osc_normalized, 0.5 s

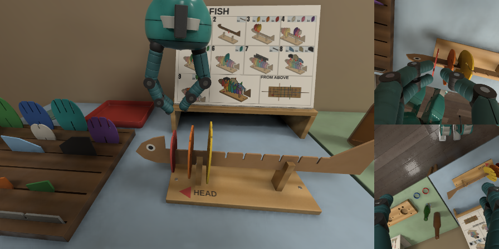R 317 -195 484, 0 0 -100, 0 100 0, 126, tips 0 -75 146, 12 74 147, -12 74 147. L 384 193 173, -4 6 -100, 60 -80 -7, 9, tips 0 14 145, 12 -12 146, -12 -12 147. Base. Head 32 32. Camera 184 47 282, 72 44 -53, 52 -85 0

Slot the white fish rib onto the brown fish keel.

[0.000, 0.000, 0.000, 0.000, 0.000, 0.000, -1.00, 0.000, 0.000, 0.000, 0.000, 0.000, 0.000, 0.000, 0.000, 0.000, -0.128, 0.672, 0.019, -0.027, -0.045, 0.573, 0.85, 0.000, 0.000, 0.000, 0.000, 0.000, 0.000, 0.000, 0.000, 0.000, 0.000, 0.000, 0.000, 0.000, 0.000]
